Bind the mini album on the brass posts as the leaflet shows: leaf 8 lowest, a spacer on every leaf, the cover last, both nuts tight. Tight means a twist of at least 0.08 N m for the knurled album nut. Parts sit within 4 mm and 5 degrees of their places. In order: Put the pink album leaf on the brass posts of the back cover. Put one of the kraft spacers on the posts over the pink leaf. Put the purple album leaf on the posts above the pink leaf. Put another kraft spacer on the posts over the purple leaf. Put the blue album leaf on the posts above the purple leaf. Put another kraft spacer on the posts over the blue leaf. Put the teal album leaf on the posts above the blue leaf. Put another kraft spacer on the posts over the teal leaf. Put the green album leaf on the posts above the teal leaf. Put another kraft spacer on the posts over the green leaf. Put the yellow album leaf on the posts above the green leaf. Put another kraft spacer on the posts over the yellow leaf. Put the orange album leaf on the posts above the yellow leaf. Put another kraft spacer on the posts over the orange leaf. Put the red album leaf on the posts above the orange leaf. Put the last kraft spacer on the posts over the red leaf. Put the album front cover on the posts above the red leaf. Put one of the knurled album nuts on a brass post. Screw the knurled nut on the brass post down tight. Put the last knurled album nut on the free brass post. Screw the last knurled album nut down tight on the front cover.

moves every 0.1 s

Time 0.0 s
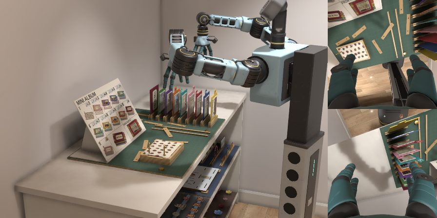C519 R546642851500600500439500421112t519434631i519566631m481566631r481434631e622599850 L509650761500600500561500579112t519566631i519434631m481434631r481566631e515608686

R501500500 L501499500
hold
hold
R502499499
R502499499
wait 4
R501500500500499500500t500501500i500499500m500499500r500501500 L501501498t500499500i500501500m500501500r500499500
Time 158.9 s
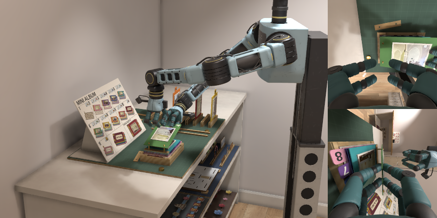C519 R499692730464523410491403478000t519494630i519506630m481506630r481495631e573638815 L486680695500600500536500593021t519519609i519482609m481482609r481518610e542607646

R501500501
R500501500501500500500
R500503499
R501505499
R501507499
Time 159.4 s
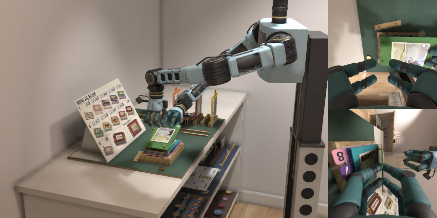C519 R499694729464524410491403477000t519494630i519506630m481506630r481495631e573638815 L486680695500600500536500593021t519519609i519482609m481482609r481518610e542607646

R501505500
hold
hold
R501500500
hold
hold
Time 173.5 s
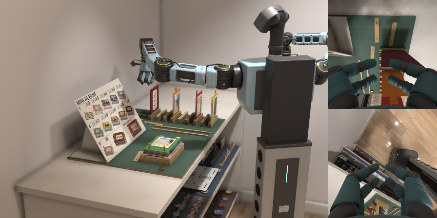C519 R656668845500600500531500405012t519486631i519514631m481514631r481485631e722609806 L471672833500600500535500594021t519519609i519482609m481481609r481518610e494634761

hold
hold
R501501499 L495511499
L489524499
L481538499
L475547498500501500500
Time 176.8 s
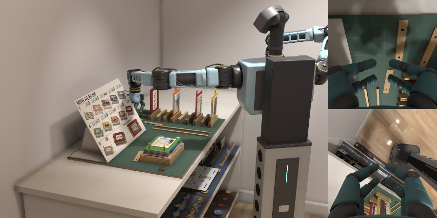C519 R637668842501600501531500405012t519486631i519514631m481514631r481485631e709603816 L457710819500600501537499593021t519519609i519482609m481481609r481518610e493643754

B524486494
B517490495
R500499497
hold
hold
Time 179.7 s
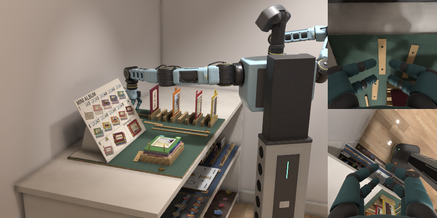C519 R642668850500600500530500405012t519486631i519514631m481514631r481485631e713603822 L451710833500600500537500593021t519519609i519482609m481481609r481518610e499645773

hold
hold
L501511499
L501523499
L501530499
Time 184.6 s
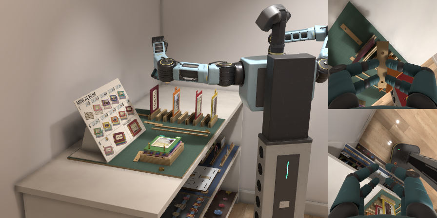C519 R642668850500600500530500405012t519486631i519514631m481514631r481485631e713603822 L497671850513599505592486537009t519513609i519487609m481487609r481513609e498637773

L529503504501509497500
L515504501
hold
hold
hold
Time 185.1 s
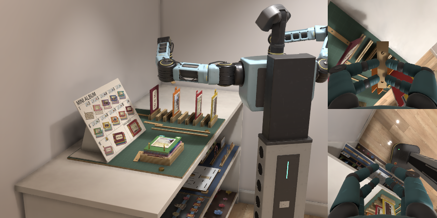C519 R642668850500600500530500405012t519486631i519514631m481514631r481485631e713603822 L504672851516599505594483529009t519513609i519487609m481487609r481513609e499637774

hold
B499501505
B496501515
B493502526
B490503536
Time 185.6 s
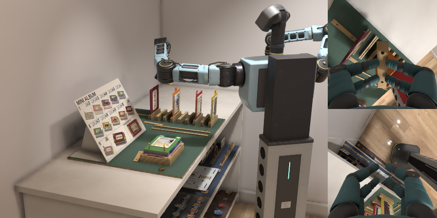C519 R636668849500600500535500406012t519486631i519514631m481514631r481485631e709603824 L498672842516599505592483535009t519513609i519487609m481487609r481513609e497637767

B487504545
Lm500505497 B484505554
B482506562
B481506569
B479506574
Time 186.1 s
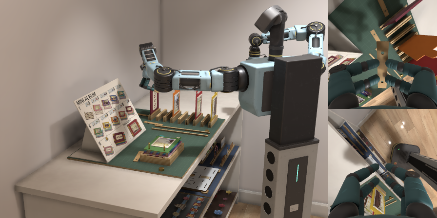C519 R612668839500600500555500416012t519486631i519514631m481514631r481485631e690603831 L479673802515599509582483554009t519513609i519487609m481487609r481513609e495637731

B478506578
B477506580
B477506581
B477506580
B477506579
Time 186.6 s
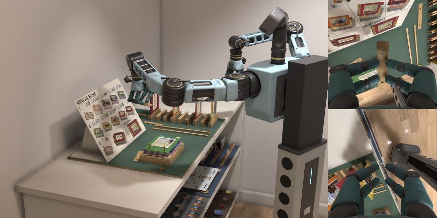C519 R584668818500600500577500436012t519486631i519514631m481514631r481485631e662603834 L469673744511598513563483576009t519513609i519487609m481487609r481513609e504637681

L502499501 B478506576
B480506571
B482505564
B484505557
B486504548
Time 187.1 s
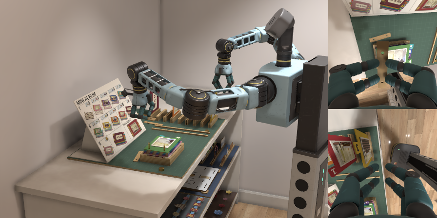C519 R567668796500600500590500457012t519486631i519514631m481514631r481485631e638603829 L473672696508598515542483589009t519513609i519487609m481487609r481513609e524637642

B489504539
B492503529
B495502519
B498500509
hold
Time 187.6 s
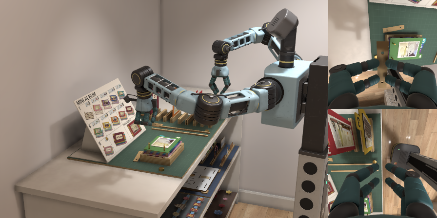C519 R563668788500600500593500464012t519486631i519514631m481514631r481485631e629603826 L477673680507598516535483592009t519513609i519487609m481487609r481513609e534637629

hold
hold
hold
R500497511 L503489501
R498496524 L505483506
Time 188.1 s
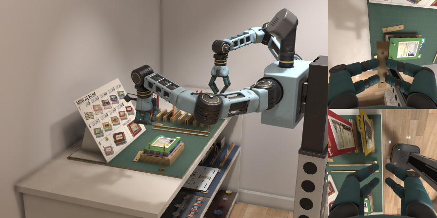C519 R563668790500600500593500464012t519486631i519514631m481514631r481485631e630603826 L477671681506598516535483592009t519513609i519487609m481487609r481513609e534637629

R496494540 L509499515
R495492550 L514525522
R495492553 L517546526
R495493549 L518553527
R497501534 L517552526
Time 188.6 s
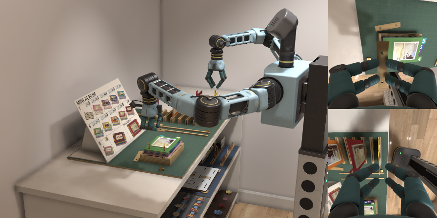C519 R560665810500600499593500464012t519486631i519514631m481514631r481485631e634607830 L483684691506599515535484592009t519513609i519487609m481487609r481513609e534640629

R499509520 L515548523
R501510508 L511538515
L507527508
R501502500 L503515502
hold
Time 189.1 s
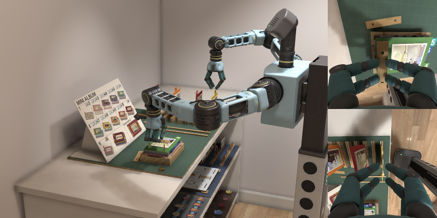C519 R560668813500600500593500464012t519486631i519514631m481514631r481485631e635609831 L486697696507599516535483592009t519513609i519487609m481487609r481513609e533644630

hold
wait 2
L502499500500500501500
hold
L501501500
L501503500
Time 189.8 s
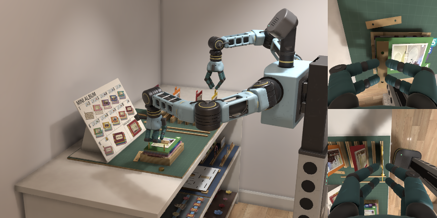C519 R560668813500600500593500464012t519486631i519514631m481514631r481485631e635609831 L486698696506599516536483592009t519513609i519487609m481487609r481513609e534644629

L501504501
L501504501
L501504501
L501504500
L501504500
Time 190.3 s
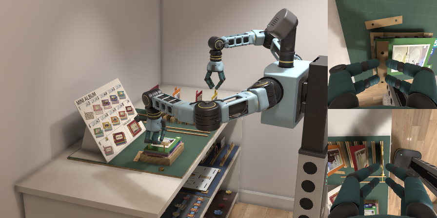C519 R560668813500600500593500464012t519486631i519514631m481514631r481485631e635609831 L486700696506599516536483592009t519513609i519487609m481487609r481513609e534645630

L501504500
L502503500
L503503500
L502503500
L501503500
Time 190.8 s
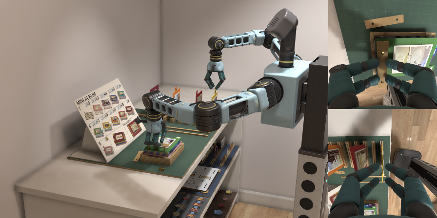C519 R560668813500600500593500464012t519486631i519514631m481514631r481485631e635609831 L486701696506599516536483592009t519513609i519487609m481487609r481513609e534645630

L499503499
L499503499
L501502499
L503502499
L502501500
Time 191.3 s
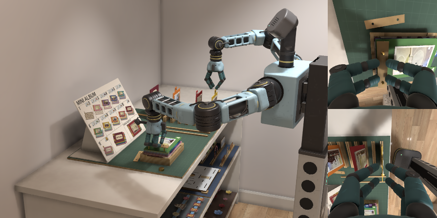C519 R560668813500600500593500464012t519486631i519514631m481514631r481485631e635609831 L486703696506599516536483592009t519513609i519487609m481488609r481513609e534645630

L500501501
L501501501
L503501500
L503501500
L501501500
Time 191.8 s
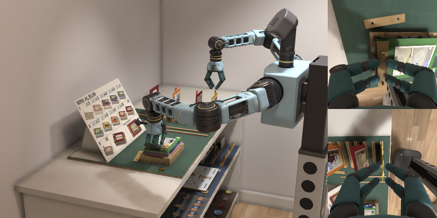C519 R560668813500600500593500464012t519486631i519514631m481514631r481485631e635609831 L486703696506599516536483592009t519513609i519487609m481488609r481513609e534646630

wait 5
L501500499
hold
hold
hold
hold
R501509500 L501503499497500501500
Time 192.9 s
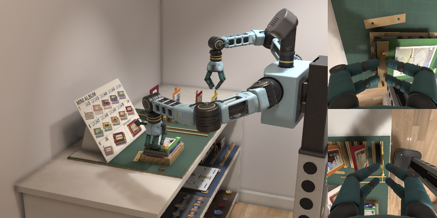C519 R560668813500600500593500464012t519486631i519514631m481514631r481485631e635609831 L486704696506599516536483592009t519513609i519487609m481488609r481513609e534646630

R501519500e497504501 L501506499494500502500
R501526500e497506502 L501509500491500503500
R501526500e497506502 L501509500490500503500
R501523499 L501508500491500503500
R502518499 L501507500492500502500
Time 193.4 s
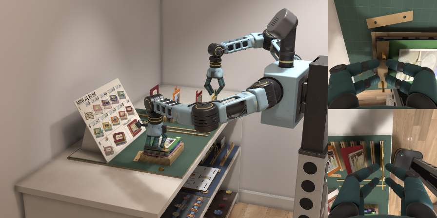C519 R560677813500600500593500464012t519486631i519514631m481514631r481485631e634611832 L486707696503600504536495593009t519513609i519488609m481488609r481513609e532647633

R502511499
L501502500498500501500
hold
Rt500504500i500495500m500496500r500505500 Lt500498500i500503499m500503498r500497498
R500500500 L501501499t500499500i500501499m500501499r500499499
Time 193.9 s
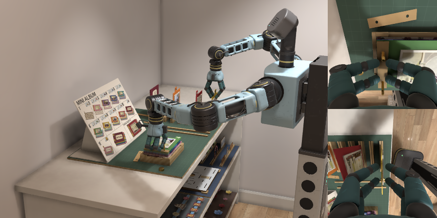C519 R560680813500600500593500464011t519487631i519513631m481514631r481486631e633612832 L486708696501600500536499593009t519513609i519487609m481488609r481513609e531647634

Rt500504500i500495500m500496500r500505500 Lt500501500i500499500m500499500r500501500
Rt500505500i500495500m500496500r500505500 Lt500504500i500497500m500497500r500504500
Ri500495500m500496500r500505500 Lt500505500i500495500m500495500r500505500
Rt500505500i500495500m500496500r500505500
Rt500499500i500500499m500496500r500501500
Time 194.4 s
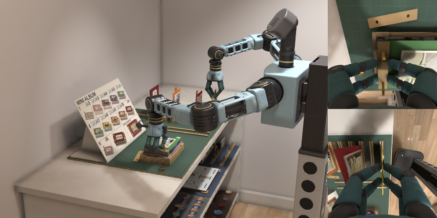C519 R560680813500600500593500464000t519492631i519508632m481508631r481492632e633612832 L486708695501600500536499593017t519517608i519484609m481484609r481517609e531647634

Rt500505497i500490495m500492496r500509495 Lt500502500r500502501
Rt500516491i500475485m500477486r500524485 Lr500502501
Rt500525485i500464474m500466475r500536473
Rt500525483i500463471m500465472r500537470 Lt500501501
Rt500524484r500536471
Lt500499500
hold
L501498500
L501488500
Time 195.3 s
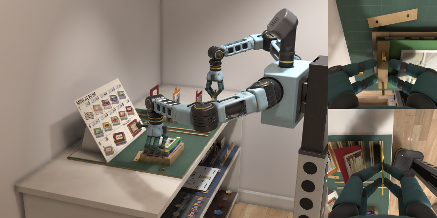C519 R560680813500600500593500464000t519495630i519506631m481506630r481495630e633612832 L486708695501600500536499593019t519518608i519482609m481483609r481519609e531647634

L501476500r500501501
L501460500i500499500m500499500r500499500
L501450500
L501447500e497482502
L501449499499500501500e498484502
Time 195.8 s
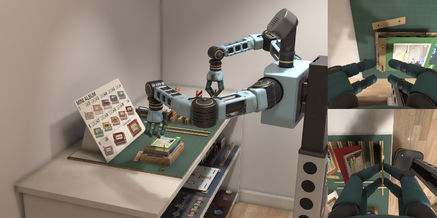C519 R560680813500600500593500464000t519495630i519506631m481506630r481495630e633612832 L486691695501600501536499593020t519518608i519482609m481482609r481518609e531643633

L501459499
L501469499
L501482500
hold
hold
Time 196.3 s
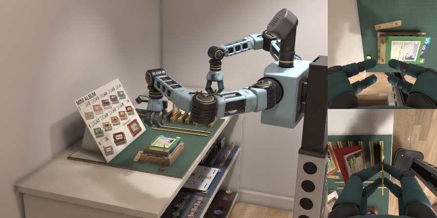C519 R560680813500600500593500464000t519495630i519506631m481506630r481495630e633612832 L486680695500600500536500593020t519518608i519482609m481482609r481518609e530639634

hold
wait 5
R501493500
R501485500
R501475499
R500469497499500500500
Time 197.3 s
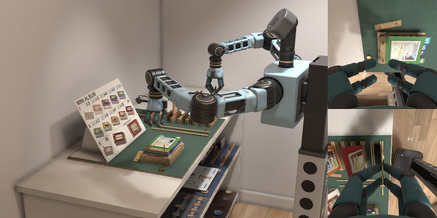C519 R560675813500600500593500464000t519495630i519506631m481506630r481495630e634611832 L486680695500600500536500593020t519518608i519482609m481482609r481518609e530639634

R495470484498502499500
R489475470496504498500
R483483454494506497500e470487483
R478490443492507497500e464489480
R474495439489510496500e459494478
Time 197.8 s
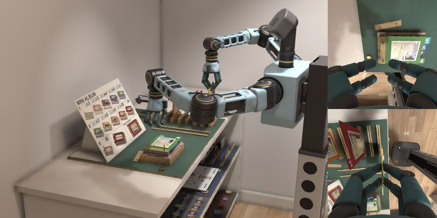C519 R553667797503600493590494457000t519495630i519506631m481506630r481495630e626606827 L486680695500600500536500593020t519518608i519482609m481482609r481518609e530639634

R472497440487512495500
R471499447484514494500
R472501454483515493500
R473503463482516493500t500523486m500465472
R475504468482517493500
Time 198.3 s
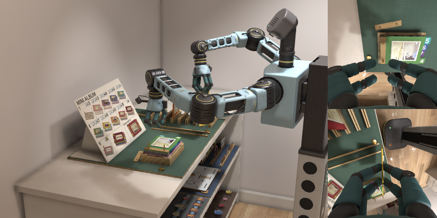C519 R541666776509595469578474443000t519495630i519506631m481506630r481495630e610608818 L486681695500600500536500593020t519518608i519482609m481482609r481518609e530639634

R476504473482517493500
R476505475483517493500
R476505477483516493500
R476506478483516493500
R477505479482517494500
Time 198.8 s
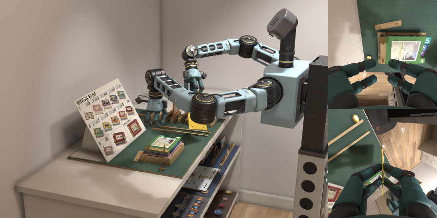C519 R530668765509583445559451436000t519495630i519506631m481506630r481495630e600617814 L486681695500600500536500593020t519518608i519482609m481482609r481518609e530639634

R477506479482517494500
R478506479482517493500
R478507478483517493500
R479508478483517493500
R479509478483517493500
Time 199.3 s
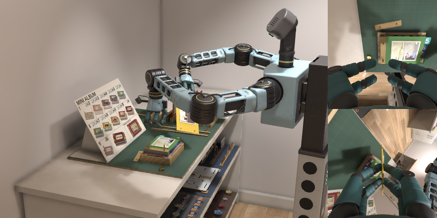C519 R520671755501566425537430439000t519495630i519506631m481506630r481495630e595626811 L486681695500600500536500593020t519518608i519482609m481482609r481518609e530639634

R480510478482517493500
R480511478482517493500
R481512478482517493500
R481513478483517493500
R481514478483517493500
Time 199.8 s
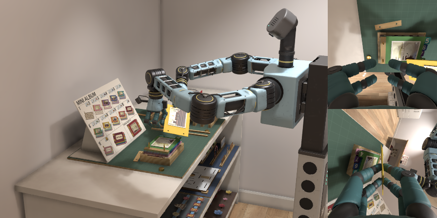C519 R510675744488546412516413453000t519495630i519506631m481506630r481495630e592637808 L486681695500600500536500593020t519518608i519482609m481482609r481518609e530639634

R481514478483517493500
R482514478483517493500
R483516478483517493500
R484520477484516493500
R486525476486514494500
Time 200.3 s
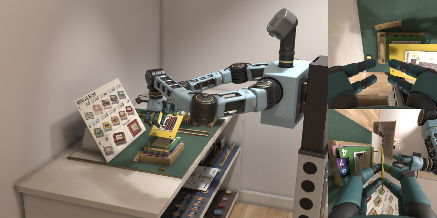C519 R501681734471526408497403474000t519495630i519506631m481506630r481495630e590649805 L486680695500600500536500593020t519518608i519482609m481482609r481518609e530639634

R490523479490510496500
R495519485494507498500
hold
hold
R501501500
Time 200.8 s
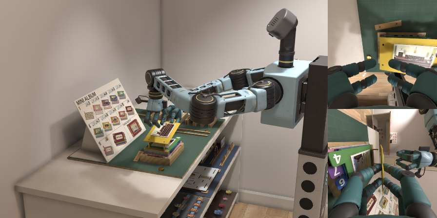C519 R499687729464520409492402482000t519495630i519506631m481506630r481495630e590656801 L486680695500600500536500593020t519518608i519482609m481482609r481518609e530639634

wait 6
R502499501
hold
hold
R502500501
R502502501500499500500
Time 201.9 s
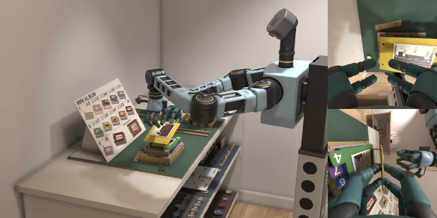C519 R499688729464520409493402481000t519495630i519506631m481506630r481495630e590656800 L486681695500600500536500593020t519518608i519482609m481482609r481518609e530639634

R501504501
R501504501499499500500
R501504501
R501504501
R502503500
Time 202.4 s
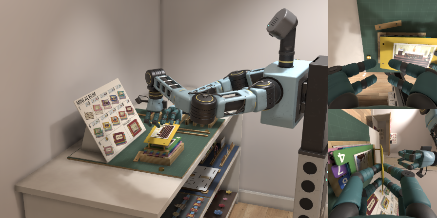C519 R498690730465519408493402482000t519495630i519506631m481506630r481495630e590658799 L486681695500600500536500593020t519518608i519482609m481482609r481518609e530639634

R503502500
R503501501501500500500
R502500502
Rt500522487i500463471m500465471
R503500501501500500500
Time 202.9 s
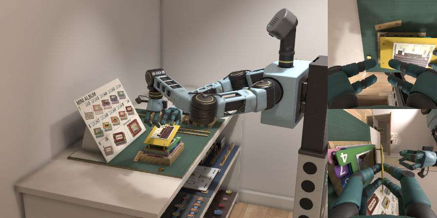C519 R499690730465520408492402481000t519494630i519506631m481506630r481495630e590658799 L486681695500600500536500593020t519518608i519482609m481482609r481518609e530639634

R502500500
R501500499501500500500
R499500499501500500500
hold
R502500499501500500500
